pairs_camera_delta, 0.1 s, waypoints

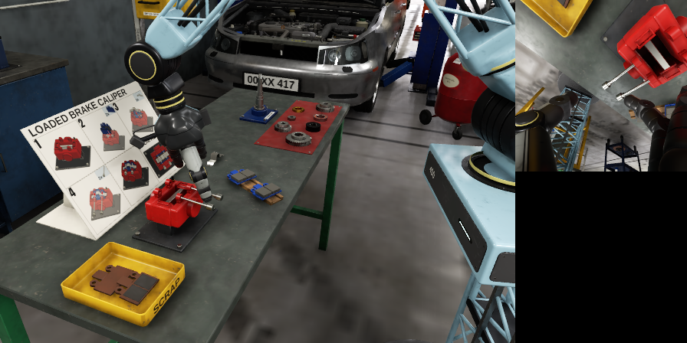R -126 23 880, 25 85 46, -30 -38 87, 74, tips 0 -50 176, 30 122 160, 0 48 178, -30 122 159. Base. Camera 620, 2 -87 -48

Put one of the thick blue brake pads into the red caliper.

position x=+59 y=-33 z=+88 rotation rx=+2.4 ry=+27.8 rz=+5.1 grip=+13 thumb thumb_x=+0 thumb_y=-7 thumb_z=+0 index index_x=+0 index_y=+3 index_z=-3 middle middle_x=+0 middle_y=+6 middle_z=+0 ring ring_x=+0 ring_y=+2 ring_z=-1 | base forward=+0 left=+0 turn_left=+0.0
